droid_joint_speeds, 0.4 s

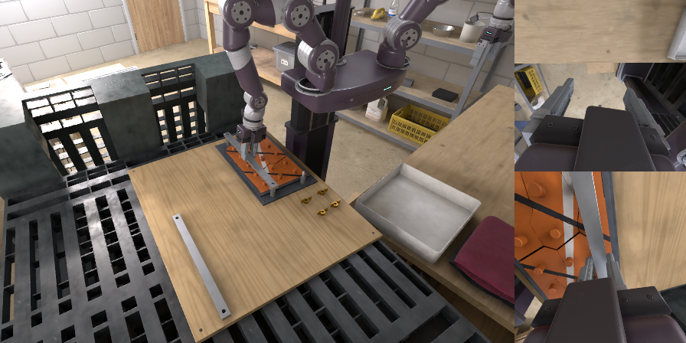R joints 103 34 36 127 -6 -26 -98, 21 -432 979, 0 -16 -99, 0 -99 16, 24. L joints 65 28 -12 121 0 43 -66, 219 507 1207, 0 0 -100, 0 -100 0, 94. Torso joints 895. Base. Camera 822 -843 1672, -66 37 -65, 50 87 -1

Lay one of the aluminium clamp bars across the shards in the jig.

[0.00, 0.06, 0.02, -0.05, 0.01, -0.03, -0.01, 1.00, 0.00, 0.00, 0.00, 0.00, 0.00, 0.00, 0.00, 0.00, 0.000, 0.000, 0.000, 0.000]
